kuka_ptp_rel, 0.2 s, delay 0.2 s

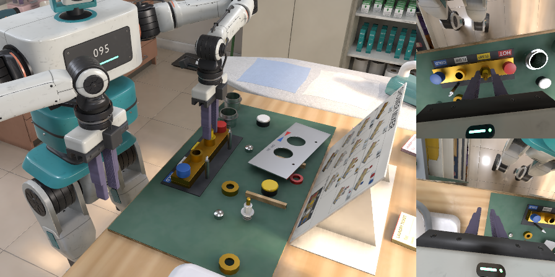R joints 110 52 -95 120 -74 94 -124, 374 -204 172, 0 0 -100, -20 98 0, 26. L joints 103 56 -103 133 93 -83 88, 330 203 81, 1 0 -100, -20 98 0, 30. Torso joints 392. Base. Camera 944 -594 762, -50 65 -57, 79 62 0

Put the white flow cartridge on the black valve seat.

R: PTP_REL {A1 -0.04, A2 -0.02, A3 -0.02, A4 -0.12, A5 -0.02, A6 0.00, A7 -0.10}
L: PTP_REL {A1 -0.35, A2 -7.06, A3 1.50, A4 -8.65, A5 1.49, A6 -0.80, A7 -1.52}
